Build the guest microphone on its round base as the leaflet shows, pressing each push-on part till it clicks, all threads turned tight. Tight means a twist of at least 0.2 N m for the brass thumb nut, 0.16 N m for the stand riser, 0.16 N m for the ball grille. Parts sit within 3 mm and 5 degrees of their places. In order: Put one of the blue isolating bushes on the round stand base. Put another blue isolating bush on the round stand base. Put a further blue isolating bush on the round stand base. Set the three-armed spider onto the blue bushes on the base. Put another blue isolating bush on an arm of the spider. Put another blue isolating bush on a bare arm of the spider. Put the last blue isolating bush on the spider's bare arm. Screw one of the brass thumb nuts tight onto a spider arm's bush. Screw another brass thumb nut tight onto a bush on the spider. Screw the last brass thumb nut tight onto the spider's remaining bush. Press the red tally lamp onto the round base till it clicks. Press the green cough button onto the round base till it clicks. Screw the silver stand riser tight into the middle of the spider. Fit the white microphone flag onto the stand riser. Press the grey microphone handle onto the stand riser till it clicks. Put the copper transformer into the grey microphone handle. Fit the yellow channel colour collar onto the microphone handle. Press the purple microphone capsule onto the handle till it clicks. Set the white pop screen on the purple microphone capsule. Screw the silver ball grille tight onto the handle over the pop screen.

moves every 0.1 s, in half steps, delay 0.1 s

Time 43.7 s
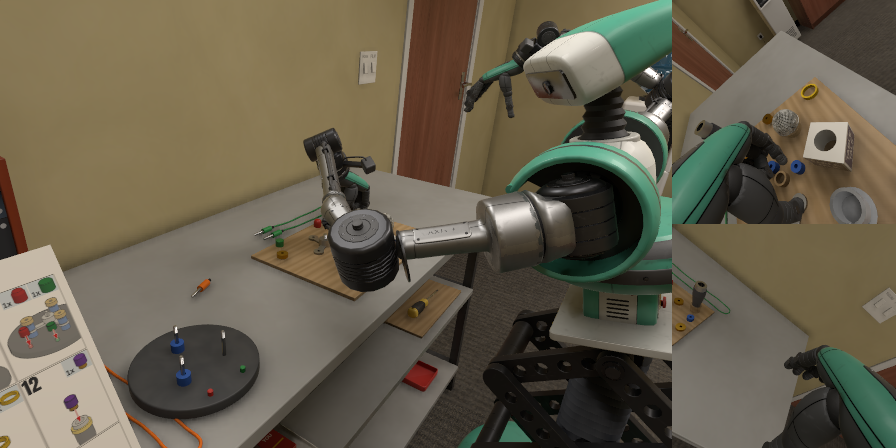C523 R608550566499600500418500557096t515488623i521606624m504606625r487607622l472604602e705532532 L520608501501600499440500420026t515482624i515424626m506456574r490460566l479461560e519578405

L511530515
L500518500502500500500
L500506498
hold
hold
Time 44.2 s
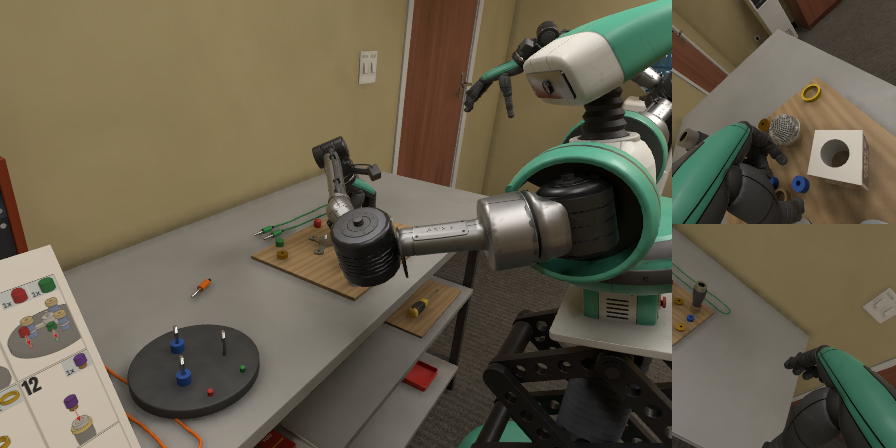C523 R608550566499600500418500557096t515488623i521606624m504606625r487607622l472604602e705532532 L523613506500600499438500421026t515482624i515424626m506456574r490460566l479461560e520579409

L500514500t500497500i500504500
L500528500t500495500i500506500
L500534498i500506500
L500528498t500496500i500506500
L500518500t500496500i500506500
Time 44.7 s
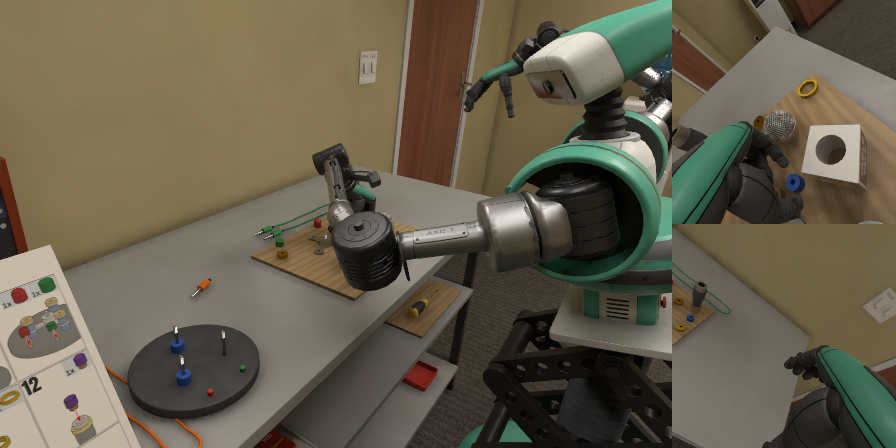C523 R608550566499600500418500557096t515488623i521606624m504606625r487607622l472604602e705532532 L523618506500600499438500421020t515478624i515429626m506456574r490460566l479461560e520581409

L500506500t500496500i500506500
Lt500496500i500506500
Lt500496500i500507500
Lt500496500i501507500
Lt500496500i501507500
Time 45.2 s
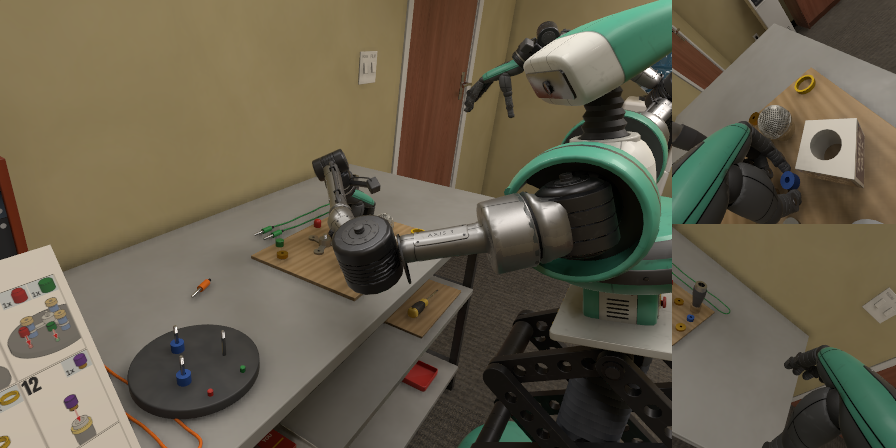C523 R608550566499600500418500557096t515488623i521606624m504606625r487607622l472604602e705532532 L523620506500600499438500421011t515473624i515438626m506456574r490460566l479461560e521583409

Lt500498499i501504498
Lt500493498i501508497m500500498r500499499l500499498
Lt501488497i502511496m500500497r500500497l500500497
Lt501487497
L500496500t502487497i501511497m500500497r500500497l501500497
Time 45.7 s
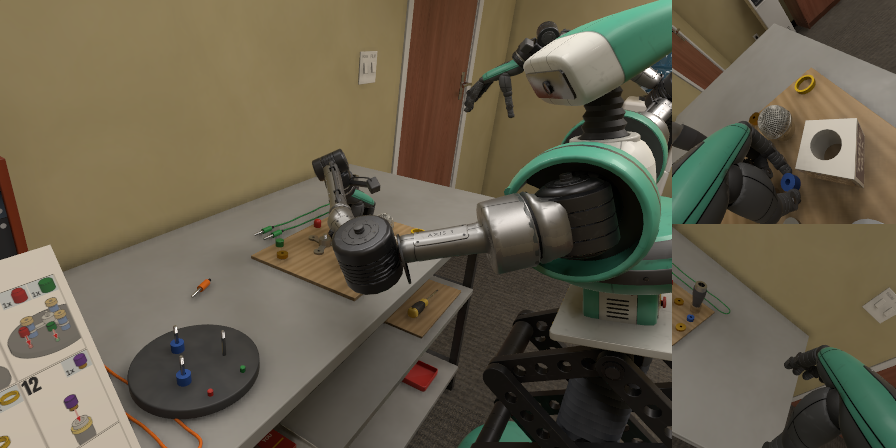C523 R608550566499600500418500557096t515488623i521606624m504606625r487607622l472604602e705532532 L523620506500600499438500421008t515472624i516442625m506456573r490460565l479461558e521582409

L498484498i501512496m500500497r500500497
L491470491t503488497m500500497l501499498
L472468462m500500497r500500497l500500498
L450474433
L439480416500494500500i502511496m500500497r499500497l500500498e494484428
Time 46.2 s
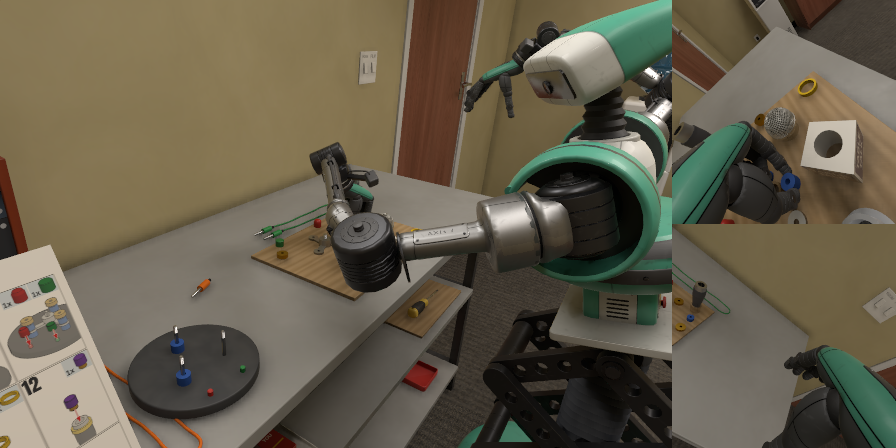C523 R608550566499600500418500557096t515488623i521606624m504606625r487607622l472604602e705532532 L520615503500600499438500421007t515471624i516442626m506456569r491460561l479460555e520581406

L436484408500486500500
L438484406500480500500m500500497r500499498l500499498
L440486403498478500500
L442486403498476500500m500500497l500499499
L442486401498472498500m500499498r499499499l500499499
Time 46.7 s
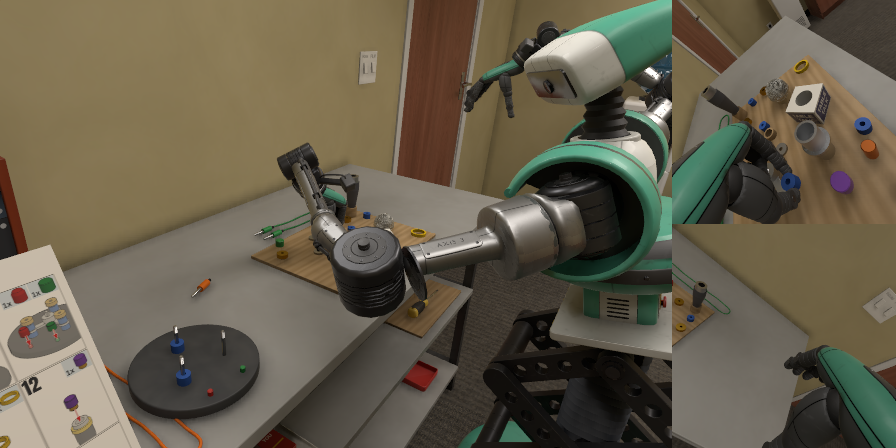C523 R608550566499600500418499557096t515488623i521606624m504606625r487607622l472604602e705532532 L504611480500600500449500414007t515471624i516442626m506456565r490460557l479460552e520578385

L444486401500470498500e523474416
L446484401500468500500
L450484401500468500500r500498499
L452484399498468500500
L452484399498468500500
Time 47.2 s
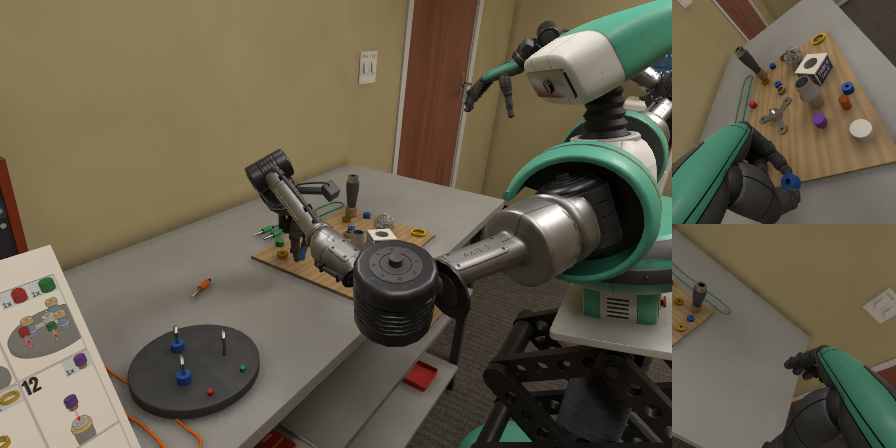C523 R608550566499600500418499557096t515488623i521606624m504606625r487607622l472604602e705532532 L490607454500600500474500403008t515471624i516442626m506455563r490458556l478459551e526572364

L454482399498466500500
L456482397500466500500
L457482394500468500500
L459482394500470500500
L464480396498472500500
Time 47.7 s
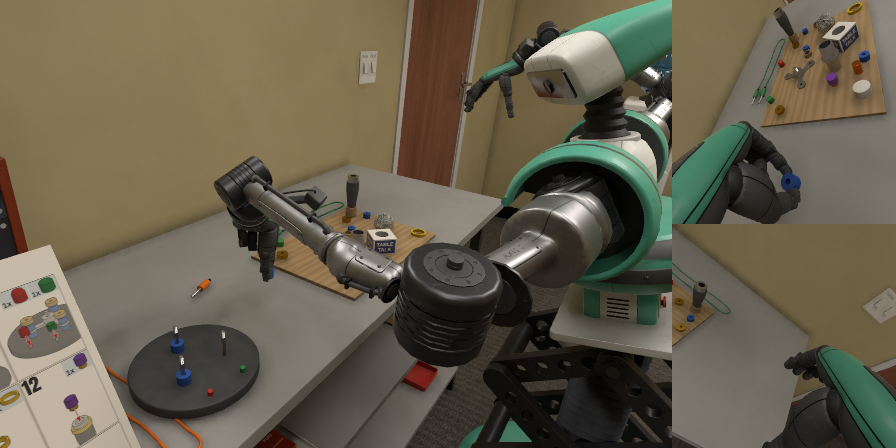C523 R608550566499600500418500557096t515488623i521606624m504606625r487607622l472604602e705532532 L477602427500600500504500400008t515471624i516442626m506455563r490457556l478459551e537564348

L465480394498474500500t503487496
L467484394500476500500
L472492402500480500500
L479502415498484500500
L487516449498490500500
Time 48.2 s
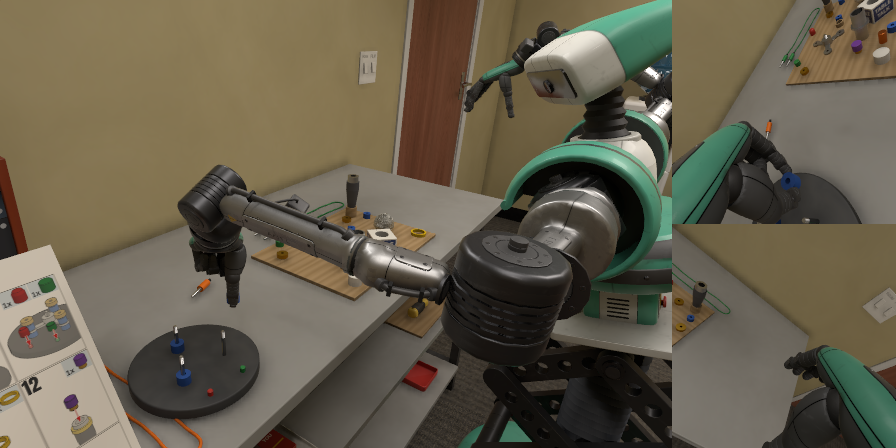C523 R608550566499600500418499557096t515488623i521606624m504606625r487607622l472604602e705532532 L469598400501600500526500403007t516470624i516441626m506455563r490457556l478459551e546555340

L495526482
L500520500
L502508502
L502500500
hold
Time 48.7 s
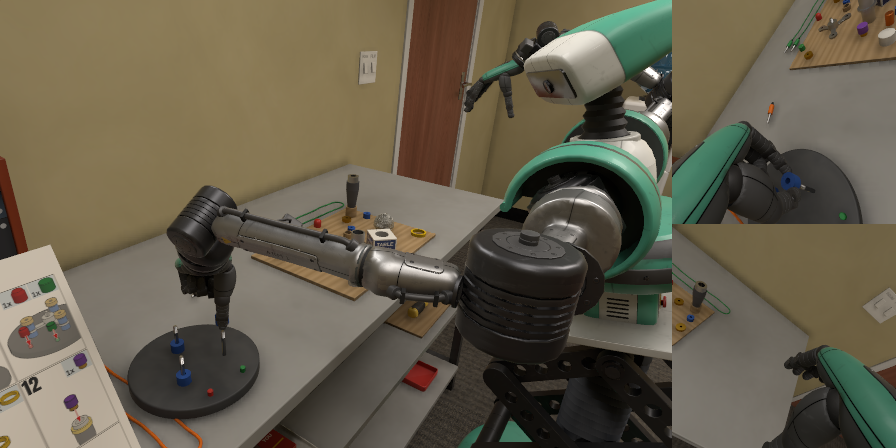C523 R608550566499600500418500557096t515488623i521606624m504606625r487607622l472604602e705532532 L467602394501600499530499405007t516470624i516441626m506455563r490457556l478459551e548554338

L500500500
L498504500
L498508498
L500512498
L500512500
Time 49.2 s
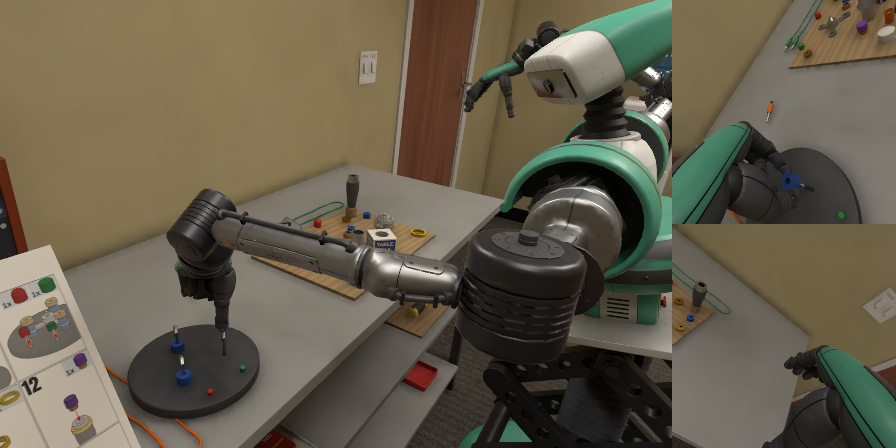C523 R608550566499600500418500557096t515488623i521606624m504606625r487607622l472604602e705532532 L467604393501600499530499405007t516470624i516441626m506455563r490457556l478459551e548554339

L500510500
L500510500
L500512500
L500512500t503488497
L500510500
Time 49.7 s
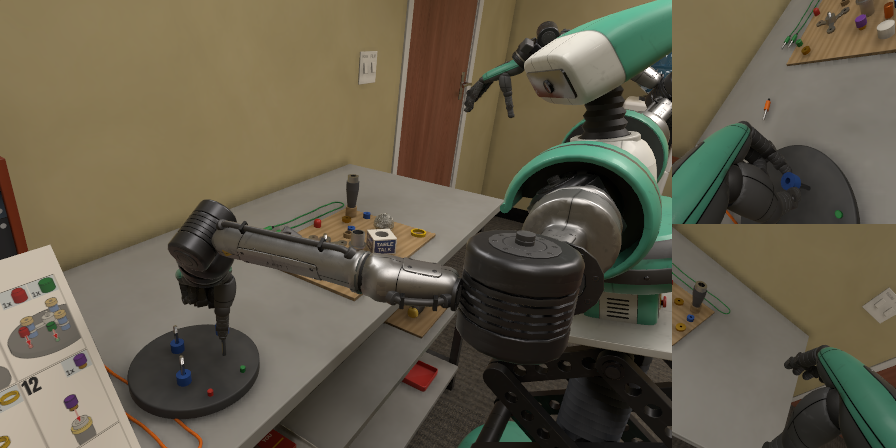C523 R608550566499600500418500557096t515488623i521606624m504606625r487607622l472604602e705532532 L467607393501600499530499405007t516470624i516441626m506455563r490457556l478459551e547554339

L502510500
L502512500
L500512500
L500512500
L500514500
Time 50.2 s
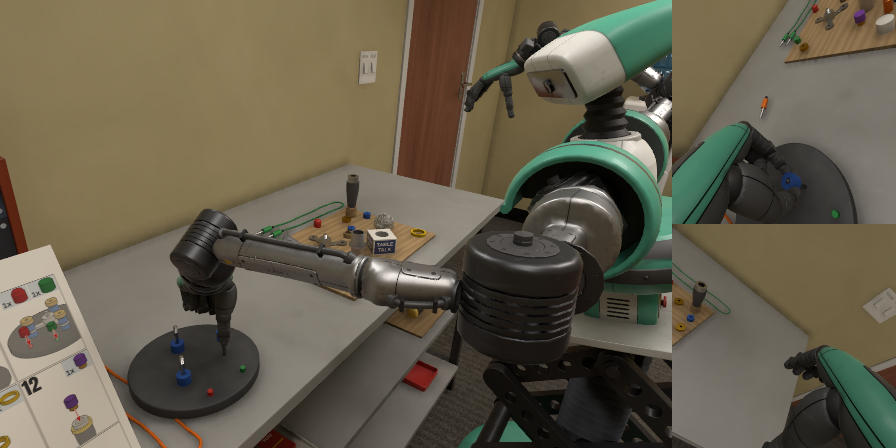C523 R609550566499600500418499557096t515488623i521606624m504606625r487607622l472604602e705532532 L467610393501600499530499405007t517471624i516441626m506455563r490457556l478459551e547554339

L500510500
L500510500
L500510500
L500512500
L500512500
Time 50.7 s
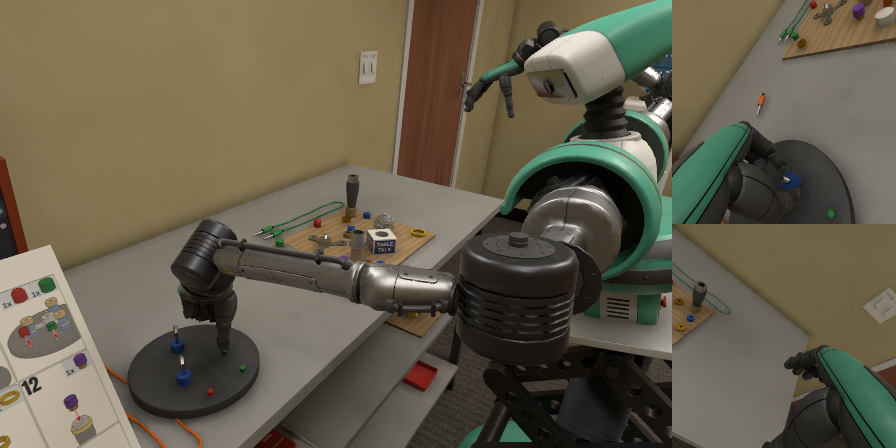C523 R608550566499600500418499557096t515488623i521606624m504606625r487607622l472604602e705532532 L467613393501600499530499405008t517471624i516441626m506455563r490457556l478459551e547555339

L500512500
L500510500
L502510500
L502512500
L500512500
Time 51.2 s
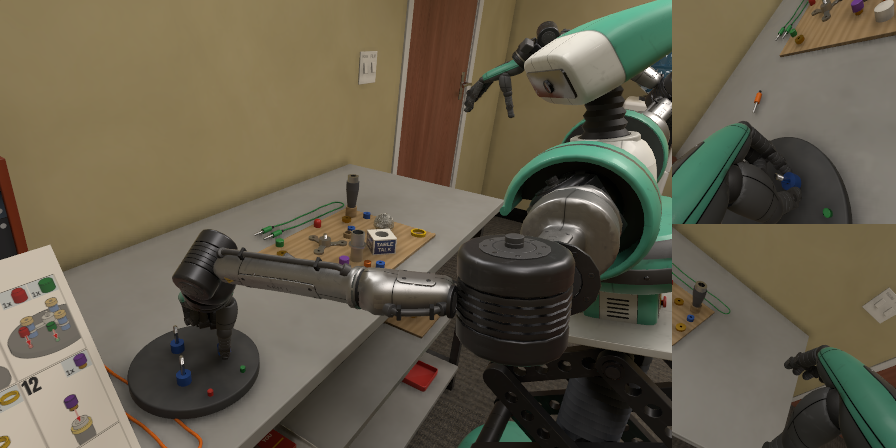C523 R608550566499600500418500557096t515488623i521606624m504606625r487607622l472604602e705532532 L467616393501600499530499405007t517471624i516441626m506455563r490457556l478459551e547555339

L500508500
hold
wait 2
L500504498t500491498i501508498
Lt500498499i500502499
Lt500501500i500499500
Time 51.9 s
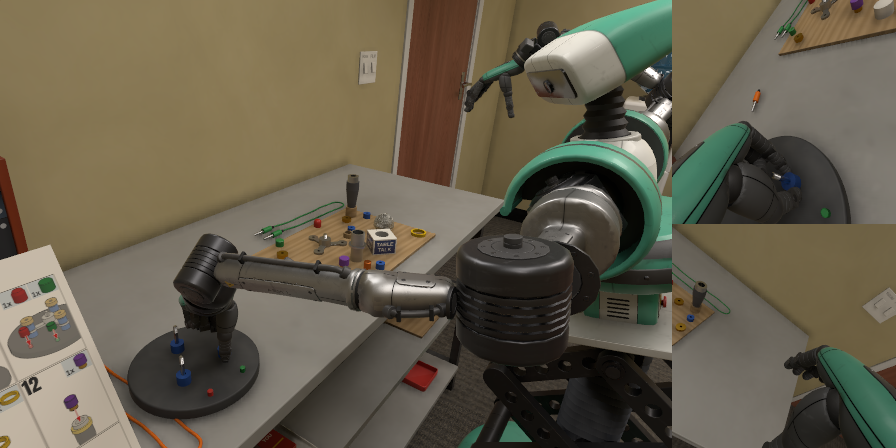C523 R608550566499600500418499557096t515488623i521606624m504606625r487607622l472604602e705532532 L467617393500600499530499405008t517471624i516442626m506455563r490457556l478459551e547555339

L500500500t501501500i500498500
L500486500t501502500i500498500
L500468502t501502500i500497500
L502442508500504500500t500506500i499492500m500500502r500501502l500501501
L509430519500508500500t499510500i499486500m500502504r500502504l500501503
